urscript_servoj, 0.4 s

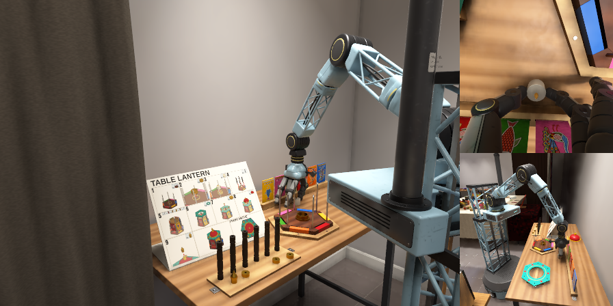R joints 7 57 12 92 -18 32 -100, 777 9 834, 0 0 -100, -42 91 0, 32, tips 0 -29 175, 30 106 171, 0 26 177, -30 105 171. Torso joints 602. Base. Camera -551 699 1377, 94 -26 -21, -27 -96 -2
servoj([0.1295, 0.9970, 0.2013, 1.6084, -0.3177, 0.5670, -1.7517])
rq_move(201)
set_thumb([0.000, -0.029, 0.175])
set_index([0.030, 0.106, 0.171])
set_middle([0.000, 0.026, 0.177])
set_ring([-0.030, 0.105, 0.171])
set_torso([0.602])
set_base([0.000, 0.000, 0.0000])

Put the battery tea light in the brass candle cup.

servoj([0.1399, 0.9459, 0.2163, 1.6248, -0.3116, 0.6032, -1.7559])
rq_move(226)
set_thumb([0.000, -0.020, 0.173])
set_index([0.030, 0.099, 0.175])
set_middle([0.000, 0.013, 0.173])
set_ring([-0.030, 0.096, 0.175])
set_base([0.000, 0.000, -0.0004])
